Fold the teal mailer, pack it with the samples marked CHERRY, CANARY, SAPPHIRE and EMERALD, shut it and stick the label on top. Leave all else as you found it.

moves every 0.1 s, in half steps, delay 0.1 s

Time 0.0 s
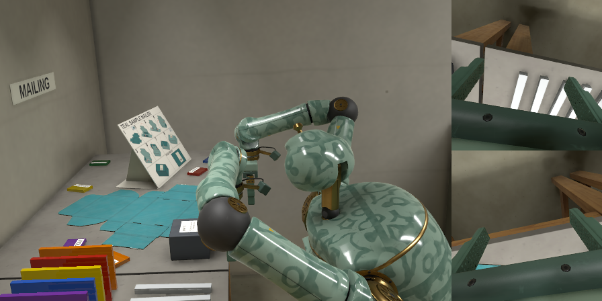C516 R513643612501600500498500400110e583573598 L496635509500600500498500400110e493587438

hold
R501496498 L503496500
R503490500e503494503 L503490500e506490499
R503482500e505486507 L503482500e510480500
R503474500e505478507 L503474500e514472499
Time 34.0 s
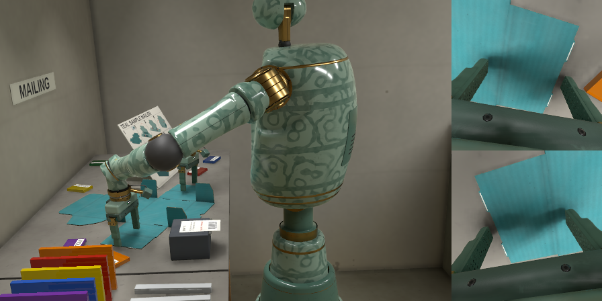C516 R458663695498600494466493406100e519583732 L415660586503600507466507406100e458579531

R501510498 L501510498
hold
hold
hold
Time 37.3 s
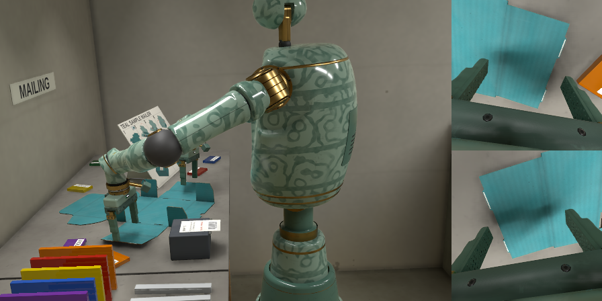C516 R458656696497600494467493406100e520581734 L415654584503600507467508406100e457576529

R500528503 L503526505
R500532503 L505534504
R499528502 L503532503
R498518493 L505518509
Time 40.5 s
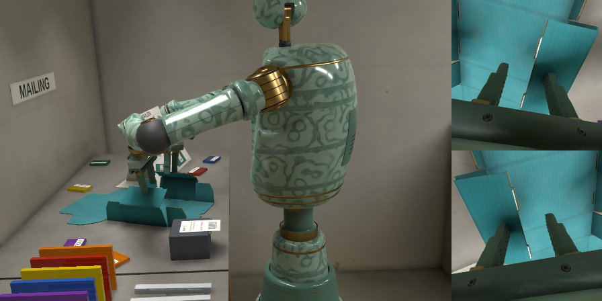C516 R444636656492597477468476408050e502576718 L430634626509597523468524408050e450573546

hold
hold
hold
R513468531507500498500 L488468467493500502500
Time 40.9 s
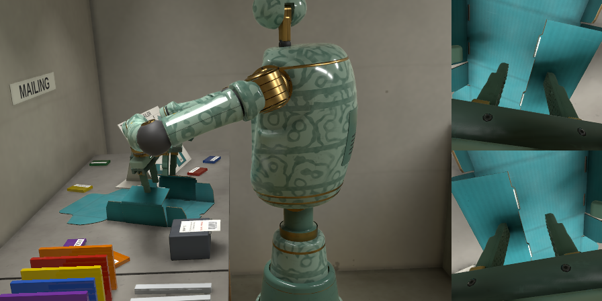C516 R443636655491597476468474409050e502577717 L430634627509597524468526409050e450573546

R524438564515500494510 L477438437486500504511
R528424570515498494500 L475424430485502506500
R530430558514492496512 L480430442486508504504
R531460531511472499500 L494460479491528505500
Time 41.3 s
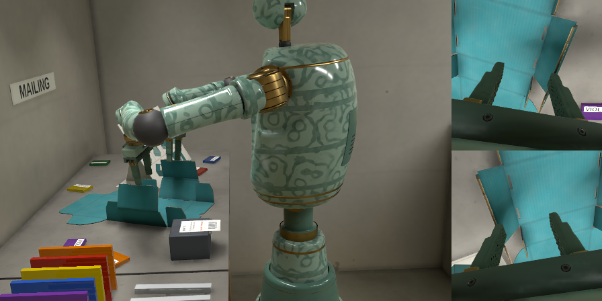C516 R448624667494599484469483406066e504568724 L426621615505599516466517407065e450566540

R534494503508450499506 L506494515493550505504
R537512489507440501500 L512510533496562505500
R538514485507436501506 L513512534498564506505
R540514484507436501500 L515514536498564506500
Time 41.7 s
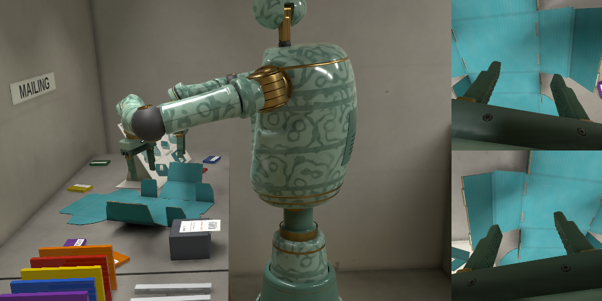C516 R455622668498599489506489401078e505566728 L427620618506599509433511426074e448564544

R538516482506438502505 L515516536498564506505
R537516484506436502500 L515516536498564506500
R538516485506436502506 L513514537498562506504
R537516484507438504500 L513514537498562506500
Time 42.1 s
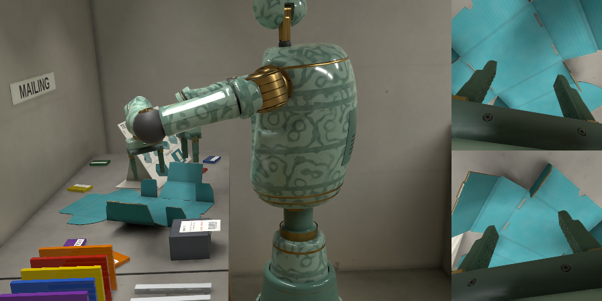C516 R465626664501600493558494418089e506570727 L430624627505600504404506472083e447568555

R537516484507438504508 L513514537498562506507
R537516484507438501500 L513514534498562506500
R536518485507440501500 L513518534499562504500
R526526488504454501500 L511538527499548504500
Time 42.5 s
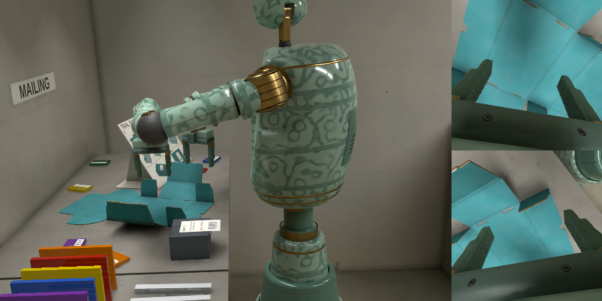C516 R472629661500600498586499449097e506572726 L433627634502600500401502513090e448571562

R516538493502470501500e512538492 L506560518499530504500
R508550496502484501500e515544492 L504584508499514502500
R504552498e513540490 L503592503500504500500
R501534498 L501560498
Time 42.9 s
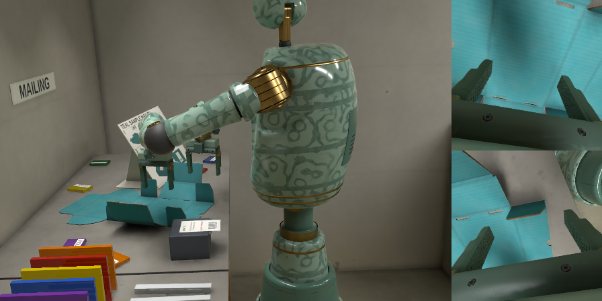C516 R475640659500600500595500468097e509582723 L434645637501600499406501533090e452582569

hold
L500500500
hold
R500504500 L500504500
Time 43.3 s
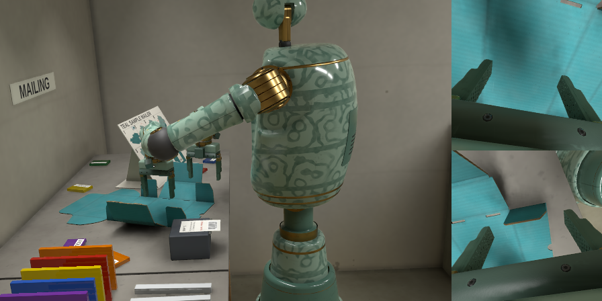C516 R475642659500600500594500467097e509583723 L434647637500600499406500533090e453583569

R498526499 L498524499
R497550495500502500500 L498546496500502500500
R498560493 L498556496
R497558495500502500500 L498554496502502501500
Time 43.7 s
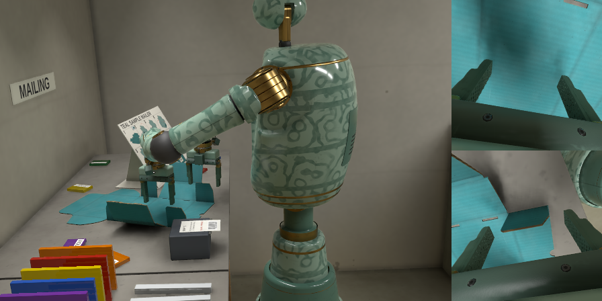C516 R475649658500600500594500466097e510586722 L433654637500600499406501534090e454586569

R497542497500502500500 L500540497
R497524500 L501524498
R497518500 L500518500500500500500
R496516502 L501518498
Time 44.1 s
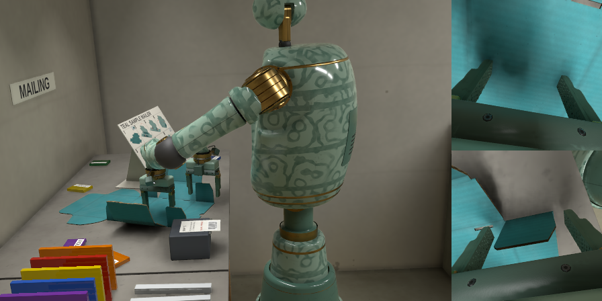C516 R474658658500600500594500466097e512592719 L433662636500600500406500534089e457590571

R496510502 L501520498
hold
hold
hold
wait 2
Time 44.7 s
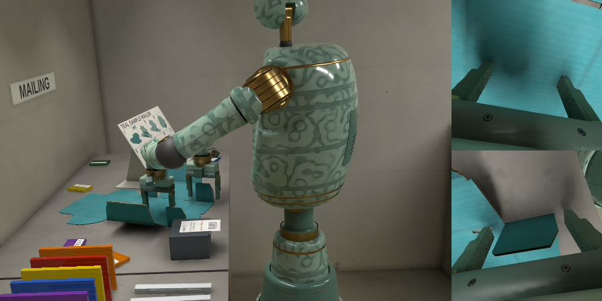C516 R474659658500600500594500466097e512593718 L433662636499600500406499534089e457591571

R495502503
hold
R496500502
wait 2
R489500504
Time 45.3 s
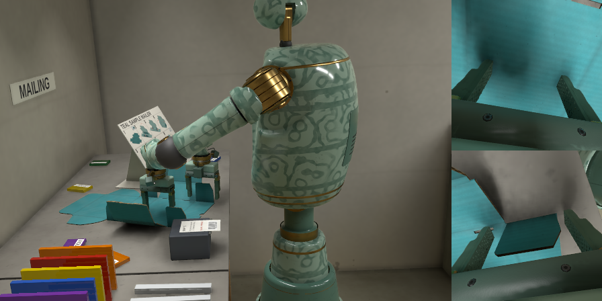C516 R473659658500600500594500466097e512593718 L433662636499600500406499534089e457591571

R481496507
R481482507
R481468507
R475462511
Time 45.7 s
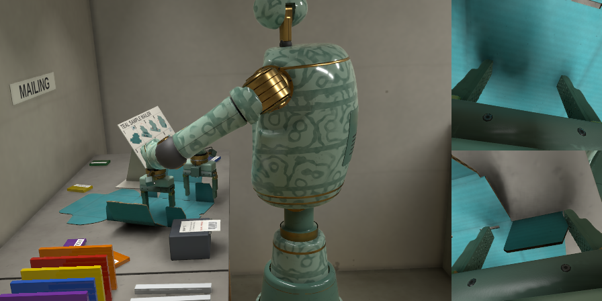C516 R471658659500600500594500466098e511592718 L433662636499600500406499534089e457591571

R470462511
R464464515
R459468515 L504520498
R497502500500500500500 L497502500500500500500
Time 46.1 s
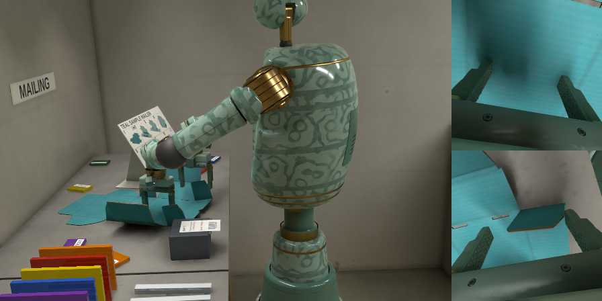C516 R466650661501600500594499466098e508586719 L433662637499600500406499534090e457591571

hold
hold
hold
hold
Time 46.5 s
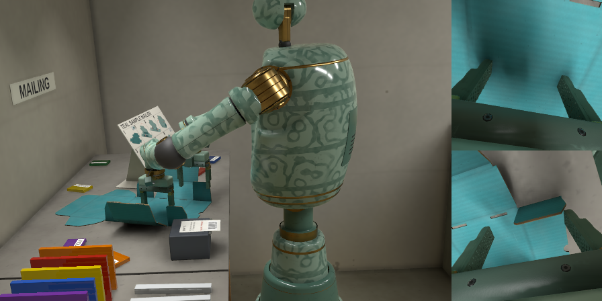C516 R466650661501600499594499466097e508586719 L432662637499600500406499534090e457591571

R504500501
R520510501500494500500
R534520503502490501500
R526528503 L503500500
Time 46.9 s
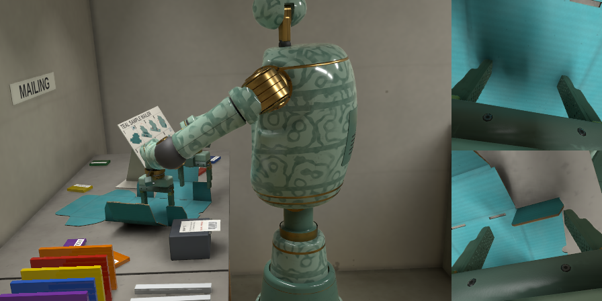C516 R468651661501600499594499467097e509587720 L432662637499600500406499534090e457590571

R509530502500498500500 L503498500
R500532500 L500494500
R497530500
R500518500 L500496500
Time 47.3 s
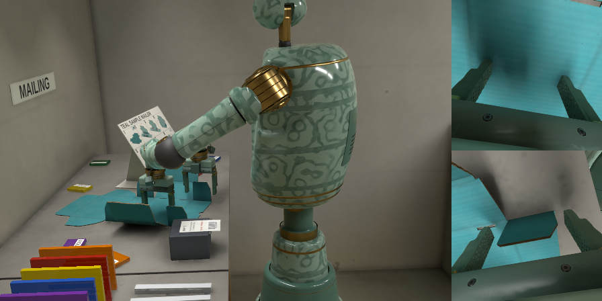C516 R471658661500600500595500470097e512591719 L432661637499600500406499534090e457590570

hold
R500500500
hold
hold
L501504498
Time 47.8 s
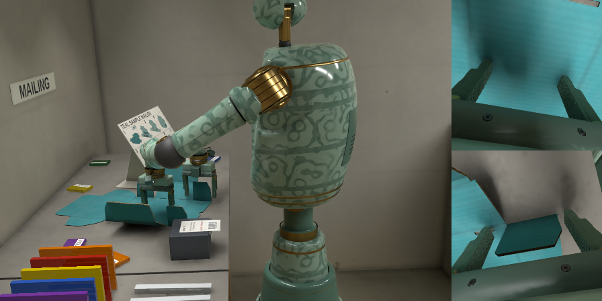C516 R471660661500600500595500470097e512592719 L432661637499600500406499534090e457590571

L501510498
L502512501
L502512501
L502514501
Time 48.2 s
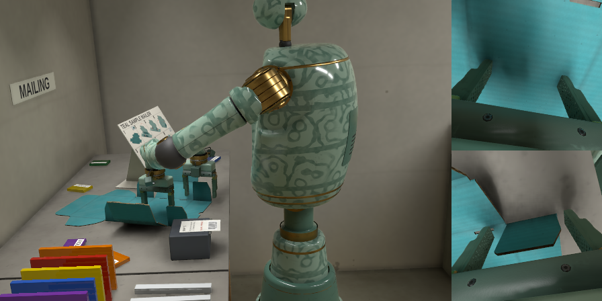C516 R471659661500600500595500470097e512592719 L432662637499600500406499534090e457591571

hold
hold
R490500502
R485498506
R486490504
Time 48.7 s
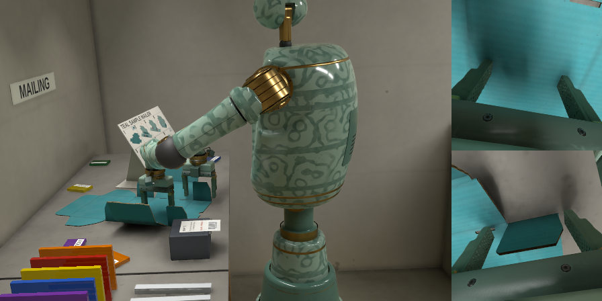C516 R470660661500600500595500470097e512592719 L432662637499600500406499534090e457591571

R489484504
R492480504
R489478507
R486476507
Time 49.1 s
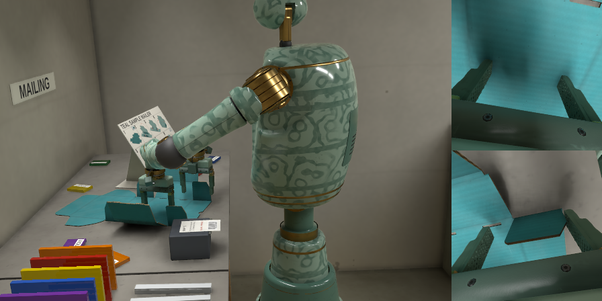C516 R468655662501600500595499470098e510589719 L432662637499600500406499534090e457591571

R484476507
R488484505 L503514500
hold
hold
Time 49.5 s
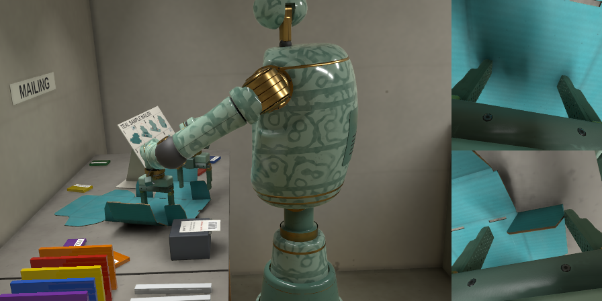C516 R466652663501600500595499470098e509587720 L432662637499600500406499534090e457591571

hold
R491494505500498503500 L503516500
R484488507500496503500
R477484509
R471482510
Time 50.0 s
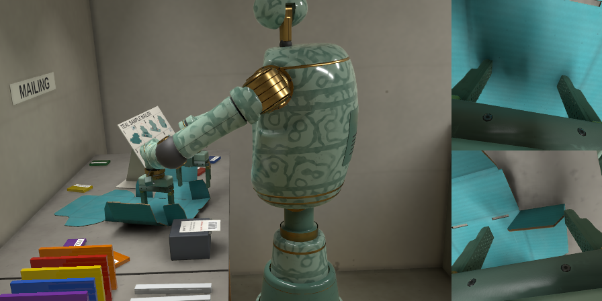C516 R464649664500600499596499472098e508586720 L432662637499600501406499534090e457591571

R468482510 L503518497
R467484512502500501500
R475494511
hold
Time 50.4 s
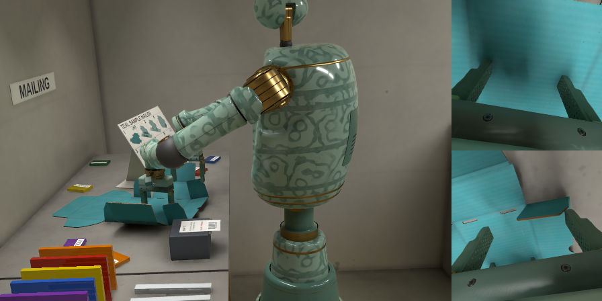C516 R459646665502600499596498472099e506583719 L432662637499600501406499534090e457591571

hold
hold
R510514500
R527522496502496504500
R535526495
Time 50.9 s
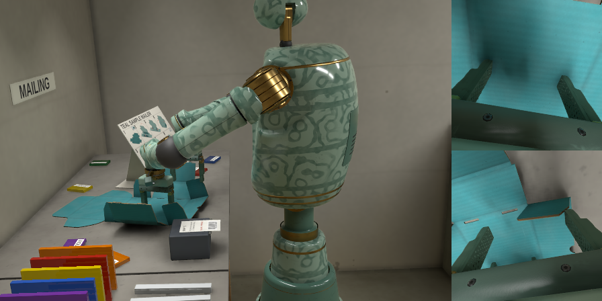C516 R460646665502600499596498472098e506583719 L432662637499600501406499534090e457591571

R535526495500496503500 L503514497
R527524496 L503500500
R515522497 L505486507501500498500
R507522498 L505482528518496494500
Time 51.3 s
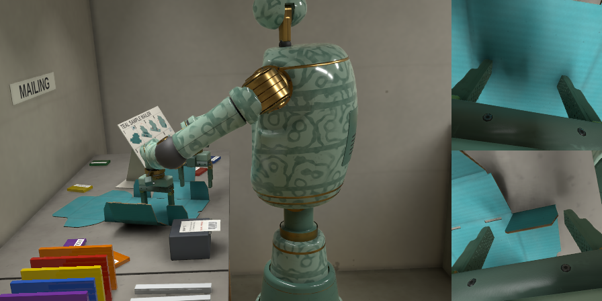C516 R467651664500600500597499475097e510587721 L432662637499600500406499534090e457591571

R503518500 L506488549532490490500
R500516500 L507498558537488487500
R499516502 L508502556537488487500
R500512500 L505510535524492494500
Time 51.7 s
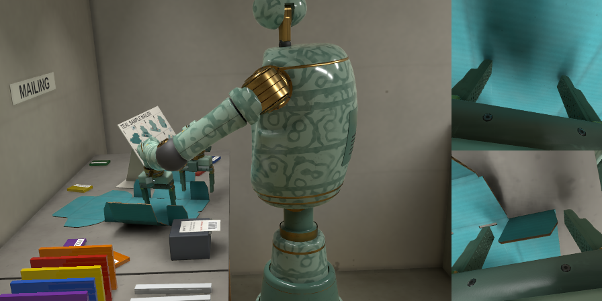C516 R468656664501600500597499475097e511589720 L434659648507597523404500527090e459594570

R501508498 L503516513508498499500
R500506500 L503520503
R500506500 L503524503
R497504500
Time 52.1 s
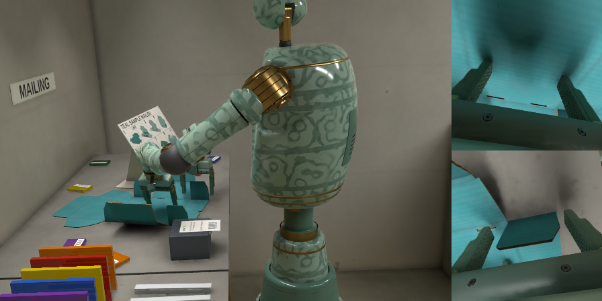C516 R468658664500600500597500475097e512590720 L434661651507595530403499525090e460595570

L504524501
hold
hold
R496500502 L504526501
R492500504 L504528501
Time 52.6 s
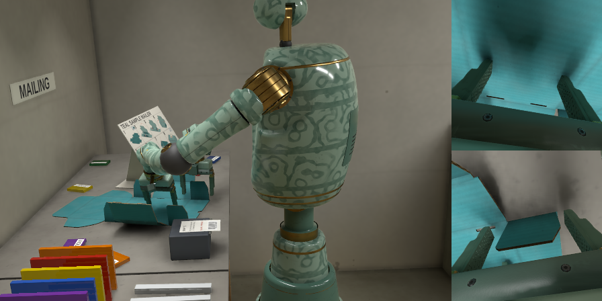C516 R468658663500600500597500475097e512590720 L434661651507595530403499525090e460595570

R490502502500498500500
R490502502 L506530499
R491496505
R488488505
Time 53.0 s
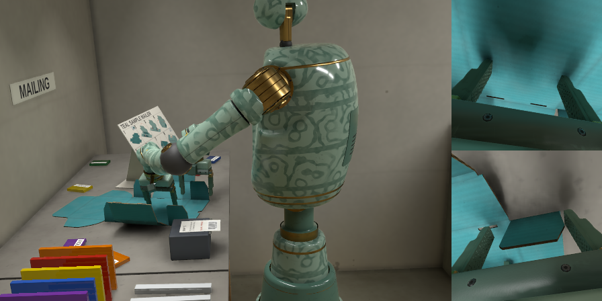C516 R467658664500600500597500476097e511590719 L434661651507595530403499525090e460595570

R488484505
R485480506
R482476506
R478476508
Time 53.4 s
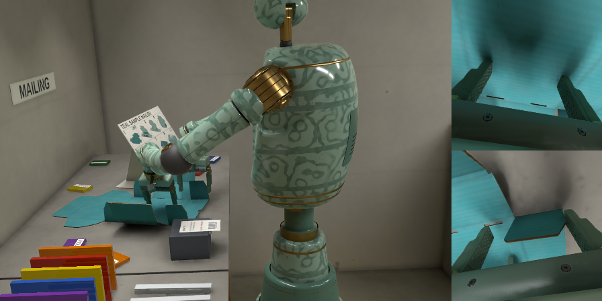C516 R465654664501600500597499476098e509587720 L434661651507595530403499525090e460595570

R474478510
R471480510
R468482510
R468486510
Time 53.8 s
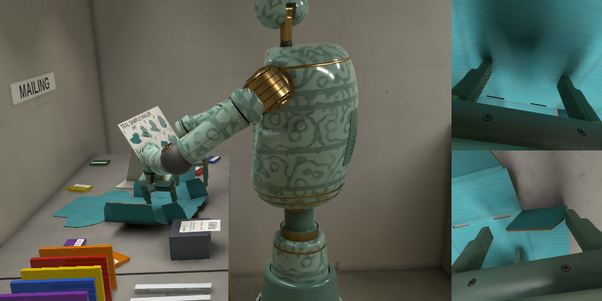C516 R462650665502600499597498476099e508585720 L434661651507595530403499525090e460595570

R477492509
R485500506
hold
hold
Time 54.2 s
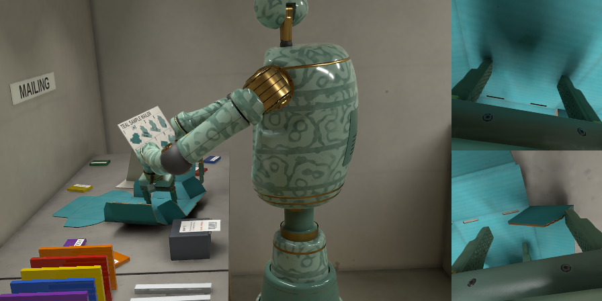C516 R459647666502600499597498476099e506583719 L434661651507595530403499525090e460595570

R477498509
R463494513
R456494513502502504500
R456498513
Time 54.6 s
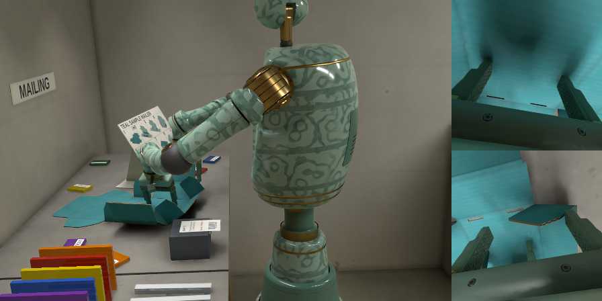C516 R456646666502600499597498476099e505582718 L434661651507595530403499525090e460595570

R453504513
R454510514
R456516513
R457520511
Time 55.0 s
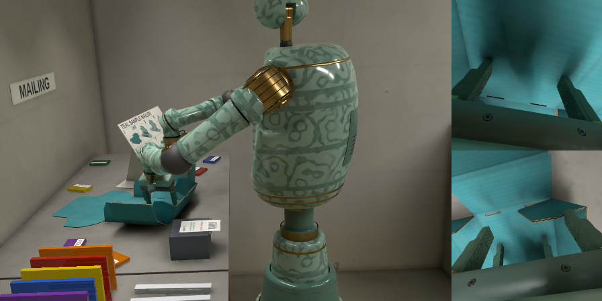C516 R447644668502600500597498475098e501581714 L434661651507595530403499525090e460595570

R461520509
R468518510
R482518506
R495518503
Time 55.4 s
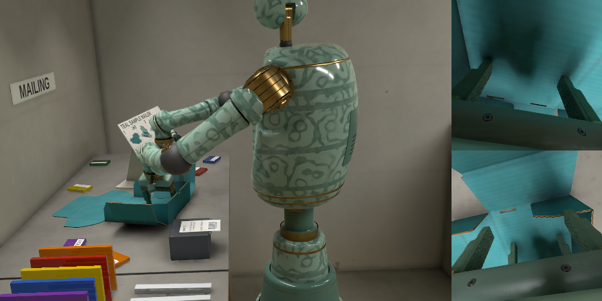C516 R440646670502600500597498475097e499581709 L434661651507595530403499525090e460595570

R499518502
hold
hold
L507490482493500499487
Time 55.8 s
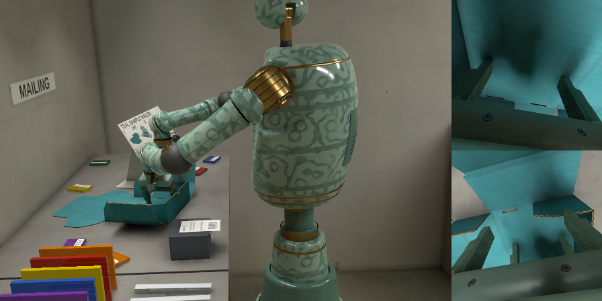C516 R439647670502600500597498475096e498581709 L434661651507595530403499525090e460595570

L508450465487500500474
L504412461487500503500
L506406461486502504492
L514418465487500503500
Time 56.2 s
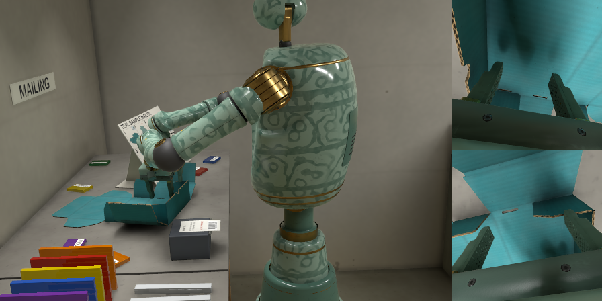C516 R439647670503600499597497475097e498581709 L436648644505597523403500525055e456590564

L525436466489500501500
L548464470
L565492478
L553524492
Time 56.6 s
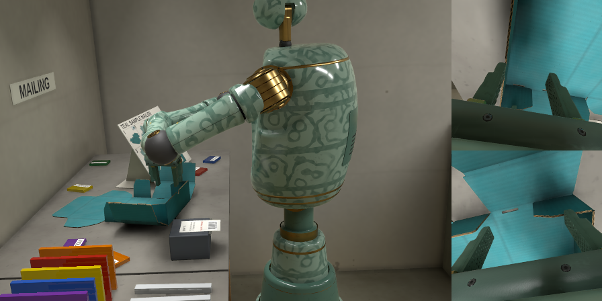C516 R439647670503600499597497475097e498581708 L444637637504598518403500525055e452583558

L532550506
L510566519
L491574524
L480576527
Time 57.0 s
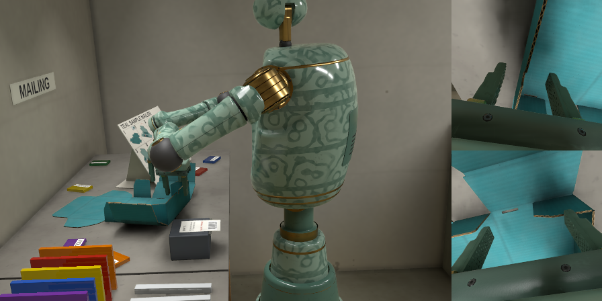C516 R439647670503600499597497475097e498581708 L449648639505598517403500525055e455588558

L475568526
L483548514
L493530505
L497524500
